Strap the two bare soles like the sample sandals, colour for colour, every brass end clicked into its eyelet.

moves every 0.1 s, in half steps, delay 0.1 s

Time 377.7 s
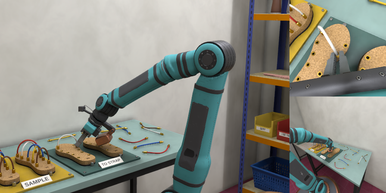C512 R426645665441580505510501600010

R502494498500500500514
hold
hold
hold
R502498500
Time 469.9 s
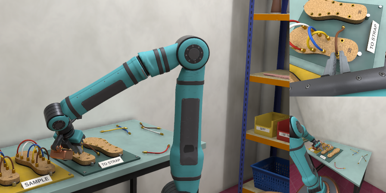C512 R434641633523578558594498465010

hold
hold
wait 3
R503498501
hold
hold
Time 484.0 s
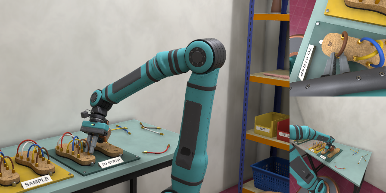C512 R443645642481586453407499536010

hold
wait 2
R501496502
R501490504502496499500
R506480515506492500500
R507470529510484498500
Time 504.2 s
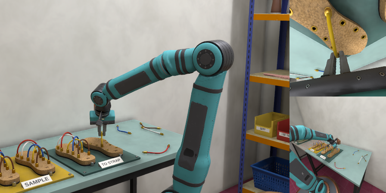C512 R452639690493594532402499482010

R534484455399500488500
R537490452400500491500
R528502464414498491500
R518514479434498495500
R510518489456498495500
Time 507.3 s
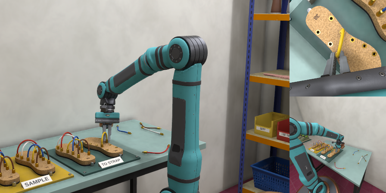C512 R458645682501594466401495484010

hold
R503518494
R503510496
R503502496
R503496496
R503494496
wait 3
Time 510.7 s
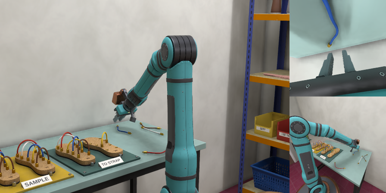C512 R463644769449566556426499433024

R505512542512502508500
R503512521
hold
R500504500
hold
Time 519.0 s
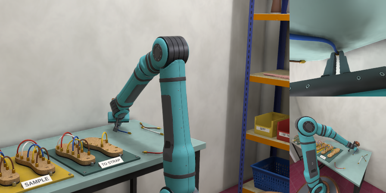C512 R463650773489562578401500486010

R500396498500516500500
R501366492500528500500
R500348480500542500500
R498344450500556500500
R498358418500568500500
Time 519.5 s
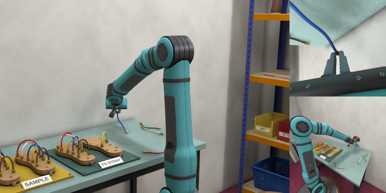C512 R463627771504561579400499505010

R494388378498576500500
R493416349494582501500
R492444331485586506500
R491460321477588512500
R492472317468588522500
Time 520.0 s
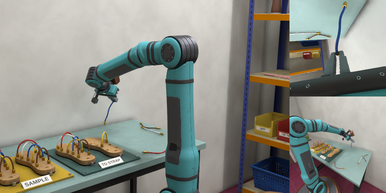C512 R461610742542568560419498558010

R489478315463584531500
R489482314460574543500
R489486315458564551500
R491488315459550557500
R491490315462538559500
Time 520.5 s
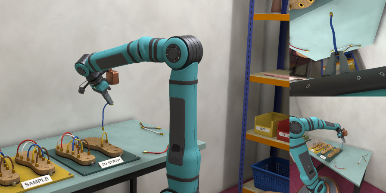C512 R459608710540588525449498586010

R489494317467524560500
R491500319470514557500
R492504329475508552500
R493510340480504544500
R493520361484502535500
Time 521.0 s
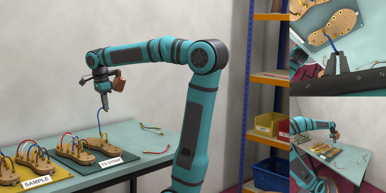C512 R457608677508600505459499591010

R495534379489500526500
R497568404488500527500
R500602426483500532500
R503630453477500547500
R506638481472500562500
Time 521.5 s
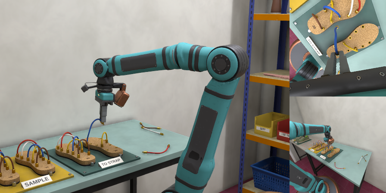C512 R456621659488599494458500591010

R514618513473502565500
R520588542476504562500
R526560563480504552500
R529538571484504543500
R530526570487502534500
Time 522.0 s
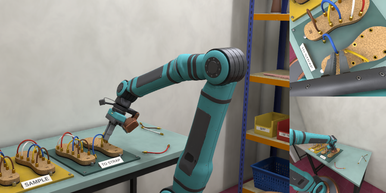C512 R459638665452585478459500591010

R527514562492502523500
R521510551496500514500
R515504535
R510502522498500504500
hold
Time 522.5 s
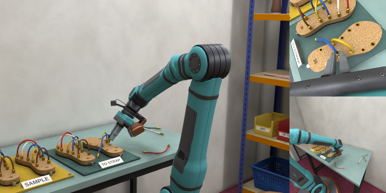C512 R463640675443579475459499591010

hold
R502498501500500500500
hold
hold
R503504499
R503510499498500499500
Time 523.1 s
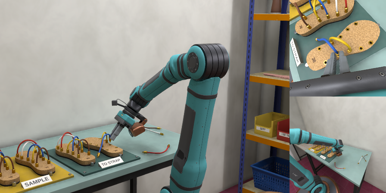C512 R463640675443579475459500591010

R503514499
R500516500
R500516500
R499518497
R499518497
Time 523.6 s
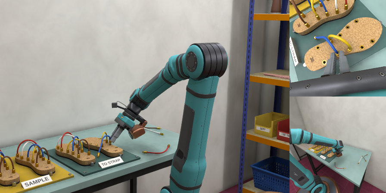C512 R463643675443578474459501591010

R499520497
R499522497
hold
R498522499
R498522499
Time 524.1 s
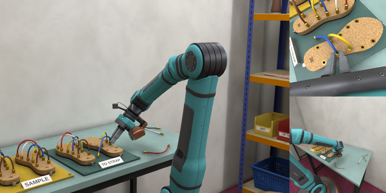C512 R463644675442577474459500591010

R498524499
hold
R499526497
hold
R499526497
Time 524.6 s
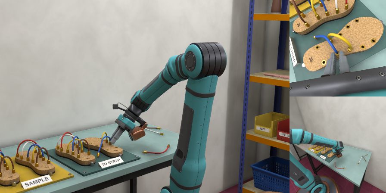C512 R463645675442577474459500591010

R496526498
R496526498
hold
hold
hold
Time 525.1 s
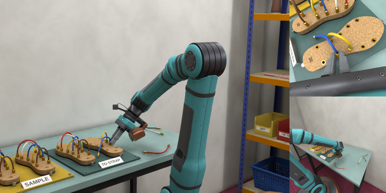C512 R463645675442577474459500591010

hold
R499514497
R501506498
R501500498
R503494499
hold
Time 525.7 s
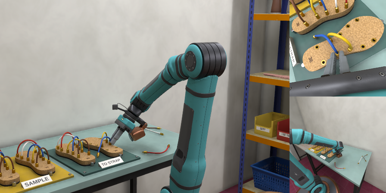C512 R463645675443578474459501591010

hold
hold
R502494501502500501514
hold
hold
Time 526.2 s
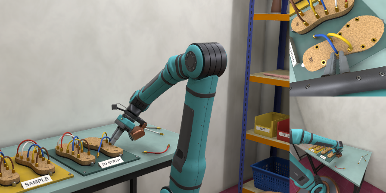C512 R463645675444579475459500591020

R501496498500500500500
hold
R503494499501494498500
R508490501502488496500
R514480504503472493500
R517472506507454490500
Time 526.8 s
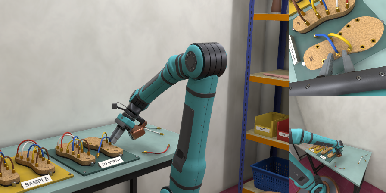C512 R464643676447580471452500588024

R517462506511434488500
R513456505515416483500
R510452502517404483500
R506452500520398483500
R503452497524396487500
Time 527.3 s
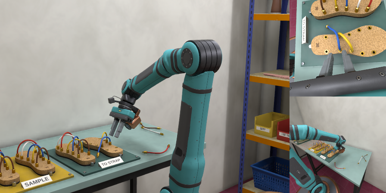C512 R466636677473587459416500555024

R499454496525396491500
R498458492526396494500
R496462489527396498500
R491470481529396501500
R487478476528396505500
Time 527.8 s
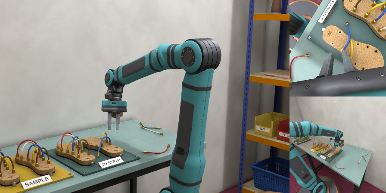C512 R466628675505595469402499483024

R485488470527396509500
R485494469524396512500
R485498468522396515500
R483500470520396518500
R483502469519396522500
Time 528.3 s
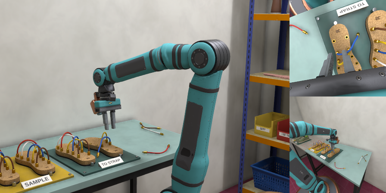C512 R463627670511599489430500429024

R483504469515396524500
R484506469510396527500
R484506468507396528500
R483506468503396529500
R482508467501394529500
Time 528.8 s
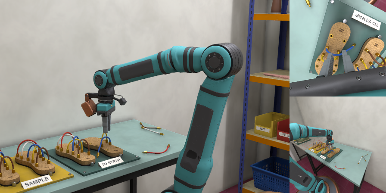C512 R459629663496600499498499400024

R481508468497394528500
R481510467493394528500
R482514466489396526500
R482516466485396525500
R486526470482396522500
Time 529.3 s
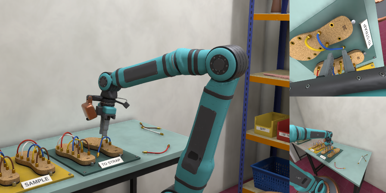C512 R456631658484598487556499417024

R489536478482398519500
R495542485480408517500
R498542488482420513500
R499534491484440508500
R498524492489458505500
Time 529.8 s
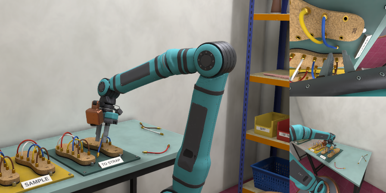C512 R454639655488593466594499465024

R500514494494476502500
hold
hold
hold
hold
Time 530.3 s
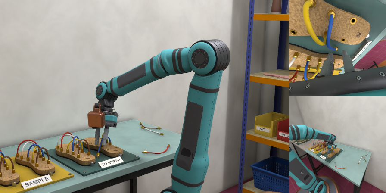C512 R454641654490593463596499472024

R496506501498496501500
R492516502496492499500
R491536496491482498500
R491548488489476499500
R494550483491478498500
R496542482
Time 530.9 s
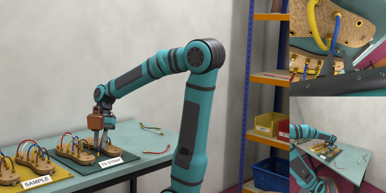C512 R452646654494591459598498481024

R500528486
R500516490
hold
hold
hold
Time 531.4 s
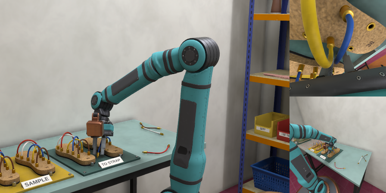C512 R452651652496590457599497485024

R502498498500500500476
hold
hold
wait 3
R500494502500504500500
R500488502502510500500
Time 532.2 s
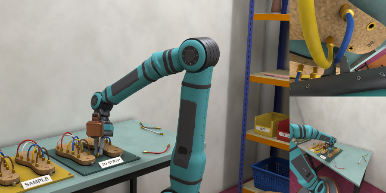C512 R452651651496590457599497485010

R501478504508522499500
R503466506514536498500
R500460512521556494500
R499458521527574492500
R495464531531586486500
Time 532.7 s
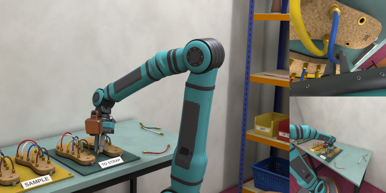C512 R452645653490594467592497460010

R495470539531592482500
R493476543529594479500
R493480543526594475500
R492480544523596472500
R492482542519596469500
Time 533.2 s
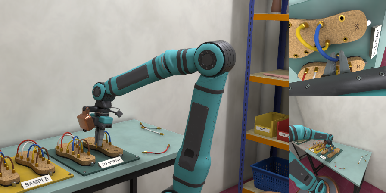C512 R451641660491599490558497418010

R493482545516596466500
R492482547512596464500
R491484550507594464500
R492488547504590466500
R494502536501576470500
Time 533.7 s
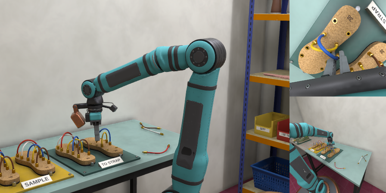C512 R449638669510599498498498400010

R500514520498560476500
R501518508499540484500
R502514501
R502508499499510496500
R502502499499504498500
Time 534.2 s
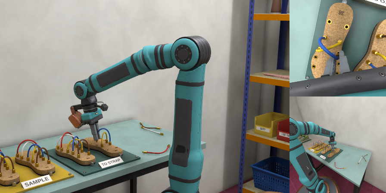C512 R448641673522597493465501406010

hold
hold
hold
R501504497
R501510497
R501514497502500499500
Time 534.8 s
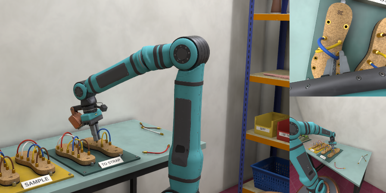C512 R448641673522597492465501406010

R501516497
R502518499
R502520499501500502500
R502520499
R502524499
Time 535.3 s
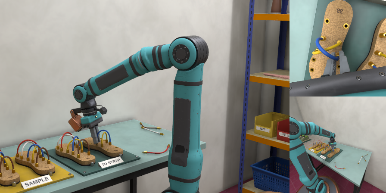C512 R448644673522597493465501406010

R502524499
R504526499
hold
R504526499
R504526499
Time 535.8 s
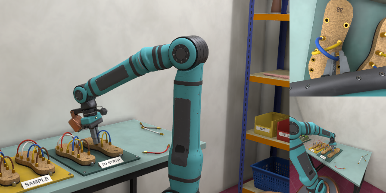C512 R448645673522597493465501407010

R504526499
R504526499
R504526499
R504528499
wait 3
R502518499
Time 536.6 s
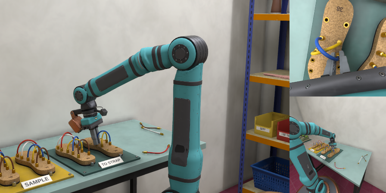C512 R448646673522597493465501406010

R502510499
R502502499
R502496499
R502494499
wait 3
R502494499500500500514
hold
hold
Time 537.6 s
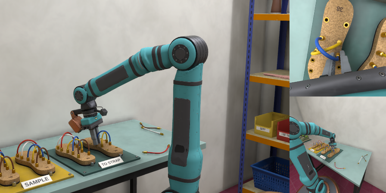C512 R448645673522597493465501407024

hold
R500496500
R497488499
R496474500
R494452500
R497420503
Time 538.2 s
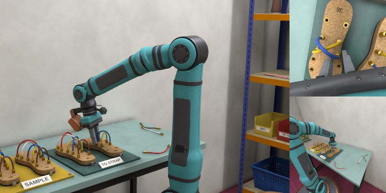C512 R447641673522597493465501406024

R502382506
R520366520500512500500
R548372542500530500500
R572406564500556500500
R589450579500578500500
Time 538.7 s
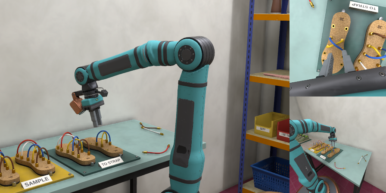C512 R452621678521597490454501411024

R593486583502594499500
R589510578503604501500
R582522572508608503500
R576524565514610505500
R570526561520608506500
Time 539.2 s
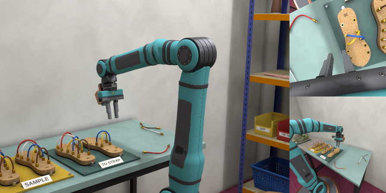C512 R468621692509598482410501457024

R566526556525608503500
R563526555531606501500
R558524552535606498500
R557524549536606493500
R556524548537604488500
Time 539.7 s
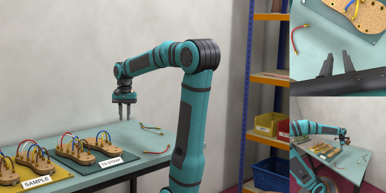C512 R479626703501600497403502525024

R556526547537604482500
R555526549536602476500
R554526549534602471500
R554526549531600465500
R554526550528600460500
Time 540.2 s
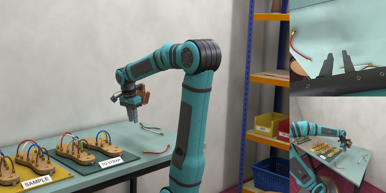C512 R491631713523596513446502584024

R557526550522600457500
R559526551517600452500
R560526554511600451500
R566528558503598447500
R569530562496598447500
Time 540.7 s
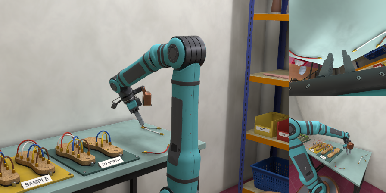C512 R502636723554584495508501600024

R579534569489596448500
R588538576485594450500
R590538579482580457500
R582532572484560468500
R562526554488538479500
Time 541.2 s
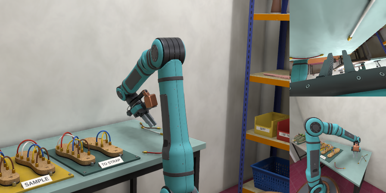C512 R516642736562566458556501583024

R538522532
R519516516
hold
R503504500
hold
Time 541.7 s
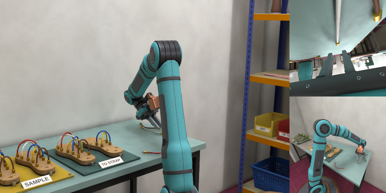C512 R521646740561561451563500578024

R500500497
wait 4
R497498497
hold
hold
hold
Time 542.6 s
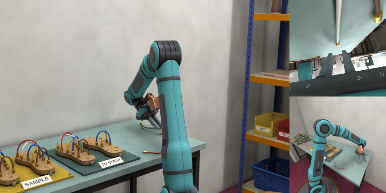C512 R521646740562561451563500578024

hold
R506502498500502500500
R512508496500504500500
R515520496500506500500
R513530497500508500500
R509532498
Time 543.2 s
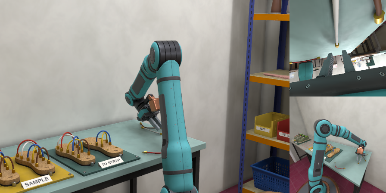C512 R522649740560561449565500576024

R503530497
R500520497
hold
hold
hold
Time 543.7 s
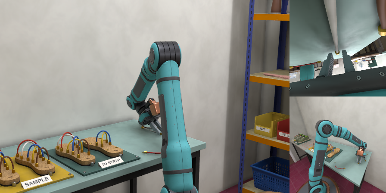C512 R523653740560561448566500575024

R500500497501500502476
hold
hold
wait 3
R500492497
R500486497
